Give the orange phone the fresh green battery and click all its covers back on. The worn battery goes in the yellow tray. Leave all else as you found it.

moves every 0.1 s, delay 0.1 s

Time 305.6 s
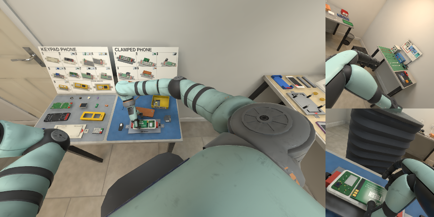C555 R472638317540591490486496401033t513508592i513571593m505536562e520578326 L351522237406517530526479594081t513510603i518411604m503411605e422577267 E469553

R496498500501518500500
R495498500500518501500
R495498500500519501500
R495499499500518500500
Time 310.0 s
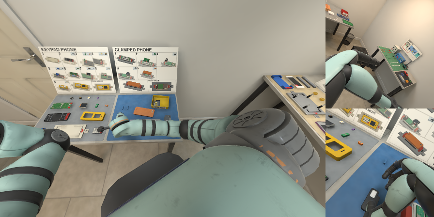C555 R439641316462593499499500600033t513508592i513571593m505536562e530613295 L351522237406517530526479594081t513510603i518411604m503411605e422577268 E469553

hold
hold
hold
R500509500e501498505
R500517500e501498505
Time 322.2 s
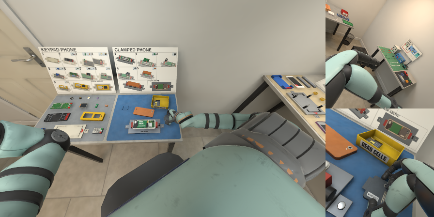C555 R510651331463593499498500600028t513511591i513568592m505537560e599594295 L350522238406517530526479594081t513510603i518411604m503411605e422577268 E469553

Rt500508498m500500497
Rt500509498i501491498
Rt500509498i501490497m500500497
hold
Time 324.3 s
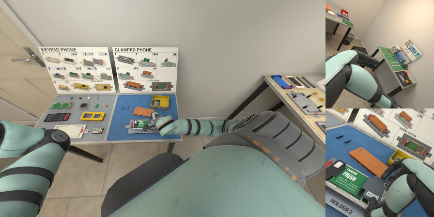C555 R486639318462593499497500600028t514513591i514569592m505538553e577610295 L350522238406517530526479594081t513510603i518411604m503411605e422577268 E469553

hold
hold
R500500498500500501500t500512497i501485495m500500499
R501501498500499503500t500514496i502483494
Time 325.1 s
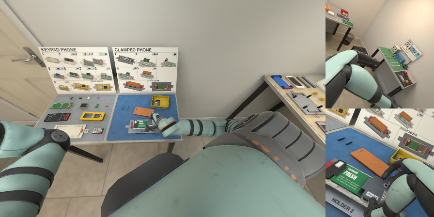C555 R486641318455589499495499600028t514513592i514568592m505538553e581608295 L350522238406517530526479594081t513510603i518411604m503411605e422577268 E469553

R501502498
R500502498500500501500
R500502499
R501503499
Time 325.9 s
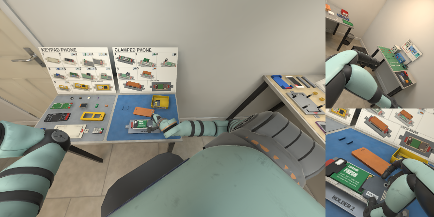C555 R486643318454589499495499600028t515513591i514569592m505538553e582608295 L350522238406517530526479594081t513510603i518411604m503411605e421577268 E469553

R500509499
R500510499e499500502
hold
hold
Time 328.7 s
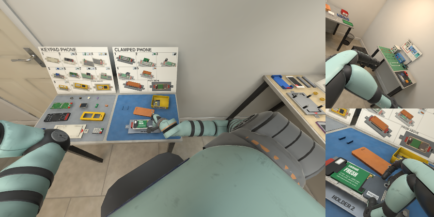C555 R486642317454589499495499600029t514512592i513569592m505538553e582608295 L350522238406517530526479594081t513510603i518411604m503411605e422577268 E469553

Rt500498501i501503504
Rt500495503i500503504m500499502
Rt499495503i500501501m500500505
Rm500500505
Rt499498500i499500499m500500505
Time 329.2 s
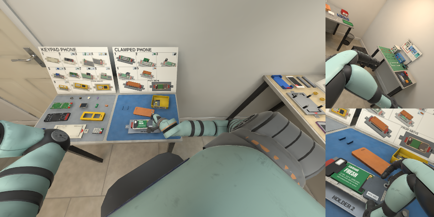C555 R486642317454589499495499600035t514507594i513572596m505537556e582608295 L350522238406517530526479594081t513510603i518411604m503411605e422577268 E469553

Rm500500504
Rm500499504
hold
hold
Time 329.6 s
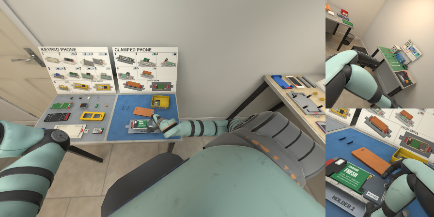C555 R486642317454589499495499600036t513506594i513572595m505537562e582608295 L350522238406517530526479594081t513510603i518411604m503411605e422577268 E469553

R500491500m500500501
R498485504500501500500
R490486516499504498500
R483491528499508497500e469507512
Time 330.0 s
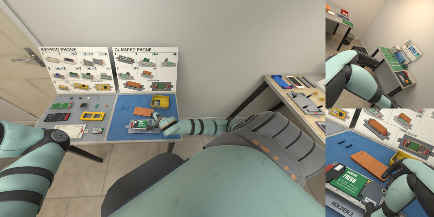C555 R484638321455589499497499600036t513506594i513572595m505537562e578609296 L350522238406517530526479594081t513510603i518411604m503411605e421577268 E469553

R478495536500511496500e462507514
R476498539500511495500e458505514
R477504537499510496500e460502512
R482510532499509497500e467500510
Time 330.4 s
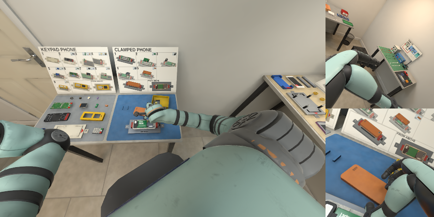C555 R474639338461592504513501599036t513506594i513572595m505537562e562611302 L350522238406517530526479594081t513510603i518411604m503411605e422577267 E469553

R490514518500506498500e481499506
R497516506
R500510500
R501503499501500500500
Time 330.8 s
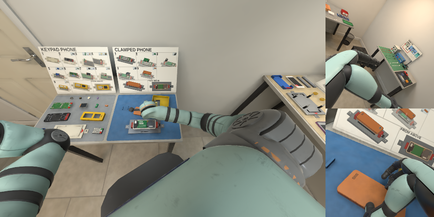C555 R471645343463593506518501598036t513506594i513572595m505537562e557611303 L351522237406517530526479594081t513510603i518411604m503411605e422577268 E469553

hold
hold
hold
R501504499
R501509499
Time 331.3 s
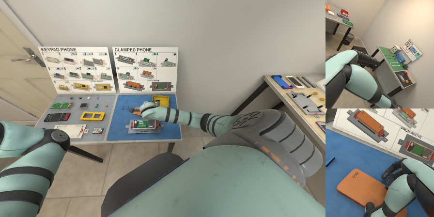C555 R471646343463593507518500598036t513506594i512572595m505537562e557611303 L350522238406517530526479594081t513510603i518411604m503411605e422577267 E469553

R501509500
R500508500
R500504499
hold
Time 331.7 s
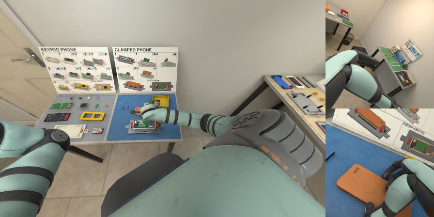C555 R471650343463593507518500598036t513506594i512573595m505537562e557611303 L350522237406517530526479594081t513510603i518411604m503411605e422577268 E469553

Ri500499500
Rt499502500i500497500
Rt500507500i501492499m500500498
Rt500511499i501487498m500500497
Rt500513499i501486498
Rt500512499i501488498m500500497
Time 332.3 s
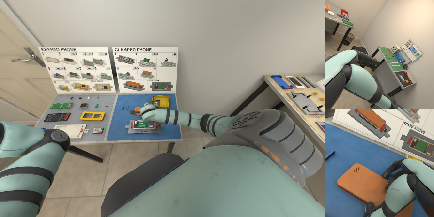C555 R471650343463593507518500598034t513508594i513571594m505537560e557611303 L350522238406517530526479594081t513510603i518411604m503411605e422577268 E469553

Rt500507500i501493500
Rt499504500i500496500m500500497
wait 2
R501497499
R501492499t500504500m500500501
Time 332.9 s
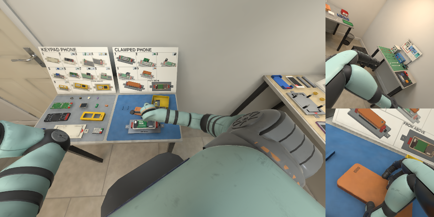C555 R471650343463593507518500598035t513507594i512572594m505537556e557611303 L350522238406517530526479594081t513510603i518411604m503411605e422577268 E469553

R500484499i501495500
R500477498t500504500e499498504
R501471492500499501500t500505500i501495500e501498503
R503469485500497501500t500506499i500494499
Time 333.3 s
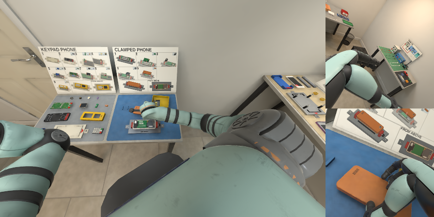C555 R472640342463593506518500598033t513508594i513571595m505537557e557611303 L351522237406517530526479594081t513510603i518411604m503411605e422577267 E469553

R505479471501493501500m500500499
R506491459501490501500t501507499i501493499
R507498456500489501500t500508499i501492498m500500498e517503489
R506500459500490501500t500509499i501491498e517501492
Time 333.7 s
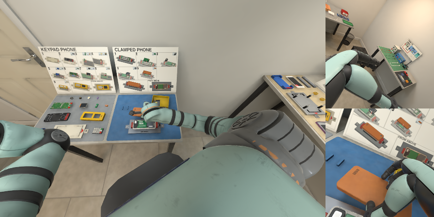C555 R474635326461592502505499600033t513508594i513571595m505537556e563613299 L351522237406517530526479594081t513510603i518411604m503411605e422577268 E469553

R504504470500493501500
R502507482499495501500t501510499i501489498m500501498
R501505491
Rt500511499i501488498
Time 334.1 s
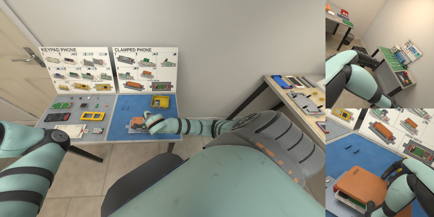C555 R475637318459591499497500600033t513508594i513571595m505537554e567613296 L350522238406517530526479594081t513510603i518411604m503411605e422577268 E469553

hold
hold
hold
R501501500501499501500t501516498i502485497m500500499
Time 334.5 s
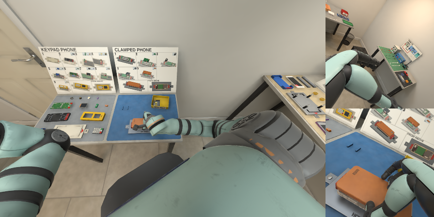C555 R475638317459591498497500600034t513508594i512570595m505538554e567613296 L350522238406517530526479594081t513510603i518411604m503411605e422577268 E469553

R502504500501498502500t501516497
R501505499t501517497i502484496
R501503499t501516497
R501502499
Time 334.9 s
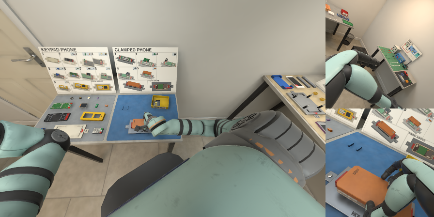C555 R475640318458591499495499600033t514508594i512571595m505538553e569612297 L350522238406517530526479594081t513510603i518411604m503411605e422577268 E469553

R500502499
R500502499
R500502499
R501503500
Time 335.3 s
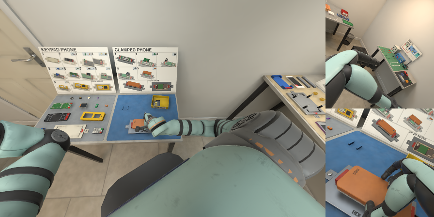C555 R475641318458591499495499600033t514508594i512571595m505538553e569612297 L350522238406517530526479594081t513510603i518411604m503411605e422577268 E469553

R501504499
R500506499500500500500
R500508499
R500510500
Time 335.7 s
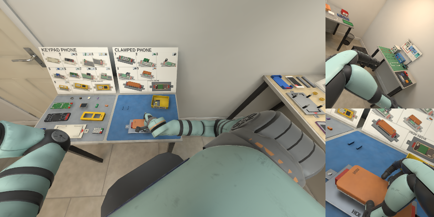C555 R475642318457590499495498600034t515508593i513571594m505538553e569612297 L350522238406517530526479594081t513510603i518411604m503411605e421578268 E469553

R500511500
hold
hold
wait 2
R499505499
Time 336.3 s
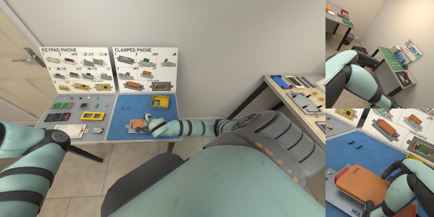C555 R475642319457590499495498600034t515507593i514571593m505538553e569612297 L350522238406517530526479594081t513510603i518411604m503411605e421578268 E469553

R499501499e499500502
R500498499
R500496499
R500496499
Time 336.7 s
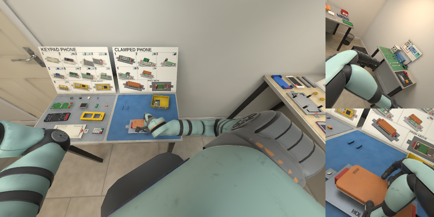C555 R475642318458591499495499600034t514507594i513570594m505538553e569612297 L350522238406517530526479594081t513510603i518411604m503411605e422577267 E469553

hold
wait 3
R500499499
hold
hold
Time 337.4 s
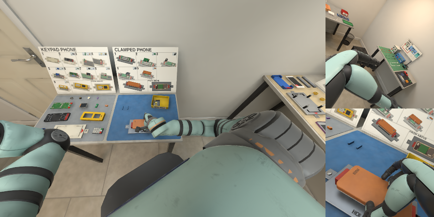C555 R475642318458591499495499600034t514508594i512570595m505538553e569612297 L350522238406517530526479594081t513510603i518411604m503411605e422577268 E469553

hold
R500498499t500510498i501490498
R501497499t500502500i500498500
Rt500499501i500501501
Rt500498502i500502502
Rt500498503i500503504
Rt500497504i500503504
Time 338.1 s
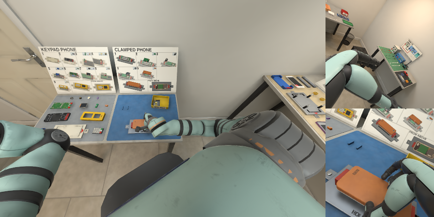C555 R475641318458591499495499600037t513506597i512573598m505538553e569612297 L350522238406517530526479594081t513510603i518411604m503411605e422577268 E469553

Ri500504504m500499504
Rt500497502m500499505
hold
Rm500500504
Rt499499500m500500504
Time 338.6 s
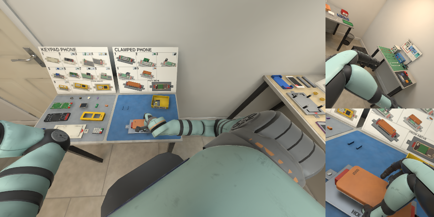C555 R475641318458591499495499600042t514502600i512577601m505537558e569612297 L350522238406517530526479594081t513510603i518411604m503411605e422577268 E469553

Rm500500504
Ri501501500
R500495499
R500488499
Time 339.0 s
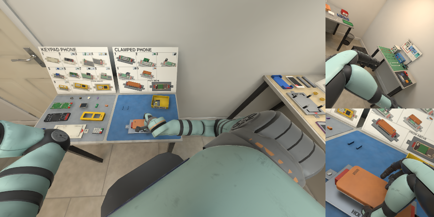C555 R475641318458591499495499600042t513502600i513577601m505537562e569612297 L350522238406517530526479594081t513510603i518411604m503411605e422577268 E469553

R500479497
R501469493500500499500e490504497
R501462484500501497500t500497503i500504504e481510490
R501460472500501495500t501492505i500508504
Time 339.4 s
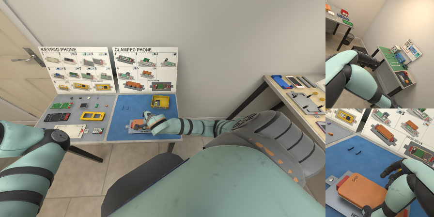C555 R476628314459591499496500600044t513501600i513579602m505537562e565615294 L350522238406517530526479594081t513510603i518411604m503411605e422577267 E469553

R501461464500501493500
R501464462501501492500t501496502
R502468466501501492500t499499500
R502476474500501494500
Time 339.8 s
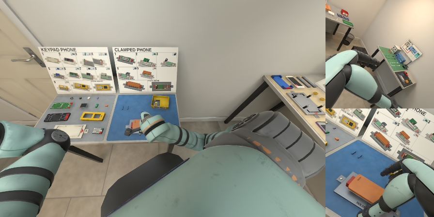C555 R476615301467595499496499600055t514494605i513586605m505537562e545623272 L350522238406517530526479594081t513510603i518411604m503411605e422577268 E469553

R501484483500501496500e473501470
R501492492e486500488
R501497499500500499500e495500497
R501499500
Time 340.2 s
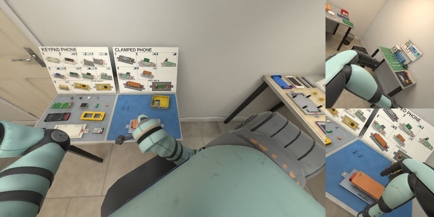C555 R477609295472596500497500600055t513494604i513585605m505537562e537623264 L350522238406517530526479594081t513510603i518411604m503411605e422577268 E469553

hold
hold
hold
hold
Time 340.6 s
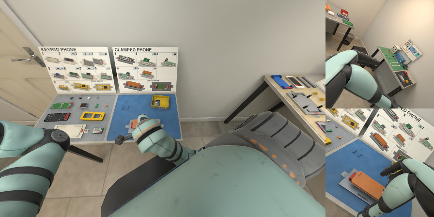C555 R477609295472596500497500600055t513494604i513585605m505537562e537623264 L350522238406517530526479594081t513510603i518411604m503411605e422577268 E469553

hold
hold
hold
hold
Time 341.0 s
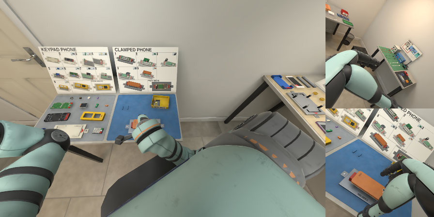C555 R477609295472596499497500600055t513494604i513585605m505537562e537623264 L350522238406517530526479594081t513510603i518411604m503411605e422577268 E469553

hold
hold
hold
hold
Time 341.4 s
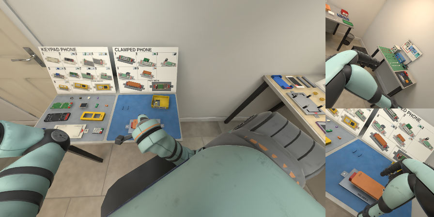C555 R477609295472596499497500600055t513494604i513585605m505537562e537623264 L350522238406517530526479594081t513510603i518411604m503411605e422577268 E469553

done
